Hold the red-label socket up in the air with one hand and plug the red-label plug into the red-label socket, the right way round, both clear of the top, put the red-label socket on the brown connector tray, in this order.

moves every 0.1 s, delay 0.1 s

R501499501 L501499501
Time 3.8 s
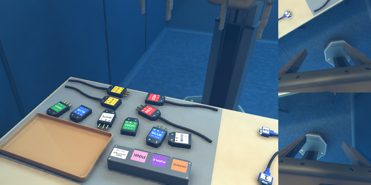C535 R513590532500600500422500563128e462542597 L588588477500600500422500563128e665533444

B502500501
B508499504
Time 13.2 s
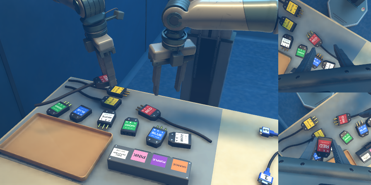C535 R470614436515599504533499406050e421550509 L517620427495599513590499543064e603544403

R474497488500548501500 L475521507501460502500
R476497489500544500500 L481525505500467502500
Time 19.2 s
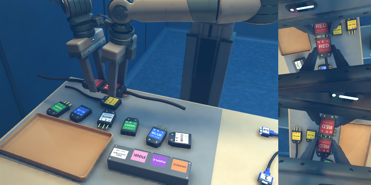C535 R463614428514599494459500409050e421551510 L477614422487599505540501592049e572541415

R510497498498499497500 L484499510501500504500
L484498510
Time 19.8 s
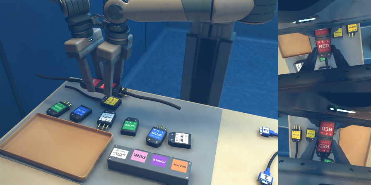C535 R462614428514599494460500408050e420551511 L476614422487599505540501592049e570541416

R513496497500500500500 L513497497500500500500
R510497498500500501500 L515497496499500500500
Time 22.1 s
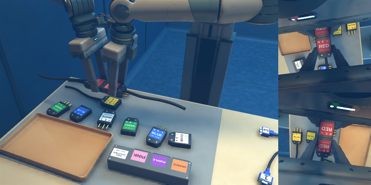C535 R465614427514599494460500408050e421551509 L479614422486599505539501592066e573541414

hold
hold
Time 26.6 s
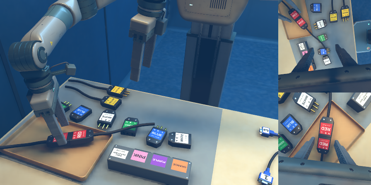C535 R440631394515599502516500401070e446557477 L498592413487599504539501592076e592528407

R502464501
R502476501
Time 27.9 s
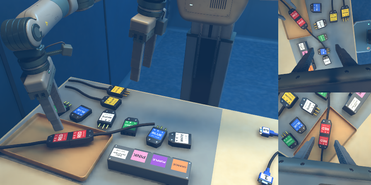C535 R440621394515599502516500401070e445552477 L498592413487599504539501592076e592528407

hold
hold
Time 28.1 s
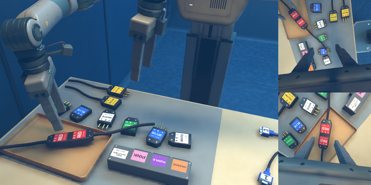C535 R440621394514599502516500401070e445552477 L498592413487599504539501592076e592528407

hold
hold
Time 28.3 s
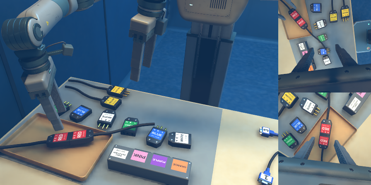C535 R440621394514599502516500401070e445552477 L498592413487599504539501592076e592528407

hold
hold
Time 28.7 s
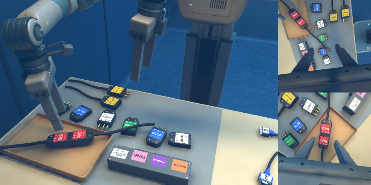C535 R440621394514599502516500401070e445552477 L498592413487599504539501592076e592528407

hold
hold
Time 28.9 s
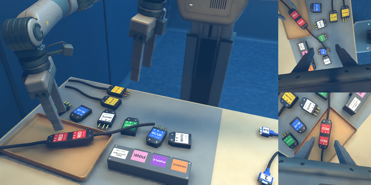C535 R440621394514599502516500401070e445552477 L498592413487599504539501592076e592528407

done
